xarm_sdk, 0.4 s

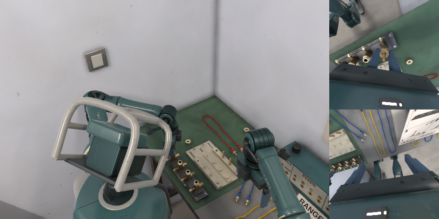R 413 -51 267, 0 0 -100, 0 -100 0, 110. L 322 368 76, 1 0 -100, 55 84 0, 25. Base. Camera -5 -517 1096, 26 73 -64, 92 -39 -8
right.set_servo_cartesian([413.1, -51.2, 267.3, -179.9, 0.0, 0.0])
right.set_gripper_position(850)
left.set_servo_cartesian([322.5, 368.0, 76.0, 179.7, 0.8, 146.6])
left.set_gripper_position(190)
base.move(0.0, 0.0, 0.0)

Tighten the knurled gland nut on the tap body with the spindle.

right.set_servo_cartesian([413.3, -51.0, 267.3, -180.0, 0.0, 0.0])
left.set_servo_cartesian([323.2, 368.6, 75.0, 179.3, 0.1, 95.2])
left.set_gripper_position(108)
